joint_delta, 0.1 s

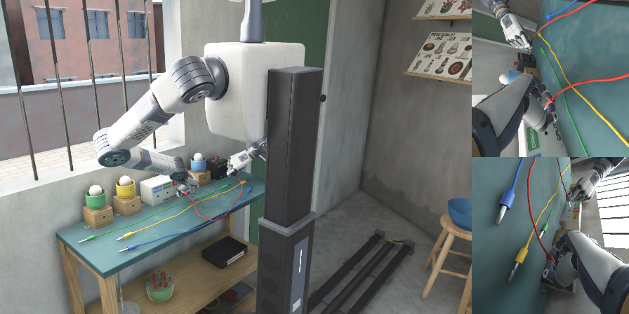R joints 45 67 -105 88 -140 -17 146, 439 -341 38, 61 -5 -79, 8 100 0, 3, tips 17 34 106, 18 58 108, 6 45 62, -10 43 56, -22 42 51. L joints 49 22 -106 89 1 -27 18, 442 -43 34, 52 0 -85, 2 100 0, 3, tips 18 -34 106, 18 -58 108, 6 -45 62, -10 -43 55, -22 -42 51. Torso joints 841. Base. Camera -659 856 711, 63 -70 -34, -74 -67 1

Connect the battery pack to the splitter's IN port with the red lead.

R549484443472457475554497t500506497i501493496m500500500r500500500l500500500 L513486490475517528492497t501493496i502509495m500501501r500500500l500500501 B500500500
